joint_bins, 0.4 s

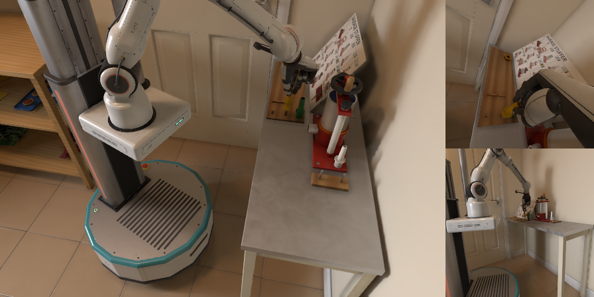R joints -37 23 105 39 41 -95, 469 451 876, 0 0 -100, 10 99 0, 6, tips 21 53 175, 34 85 178, 9 77 176, -14 58 82, -31 58 74. Torso joints 457. Base. Camera 827 -538 1594, -40 58 -71, 83 56 -1

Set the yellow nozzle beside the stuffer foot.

128 127 128 126 129 129 1 128 125 129 128 130 129 128 129 129 127 130 126 128 128 128 128 128 128 128
